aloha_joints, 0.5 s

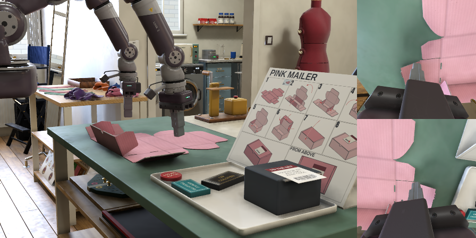R joints 5 52 13 87 1 22 -28, 529 -233 75, 11 -1 -99, 37 -93 5, 0. L joints -7 50 16 85 1 29 -7, 500 133 74, -1 -1 -100, -23 -97 1, 0. Torso joints 841. Base. Camera -55 -1428 357, 43 88 -18, 90 -44 0
[-0.122, 0.871, 0.280, 1.483, 0.017, 0.514, -0.127, 0.00, 0.096, 0.902, 0.221, 1.520, 0.012, 0.384, -0.485, 0.00, 0.841, 0.000, 0.000, 0.000]

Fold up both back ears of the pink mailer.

[-0.110, 0.927, 0.293, 1.443, 0.003, 0.464, 0.175, 0.00, 0.102, 1.035, 0.176, 1.370, -0.001, 0.546, -0.180, 0.00, 0.841, 0.000, 0.000, 0.000]
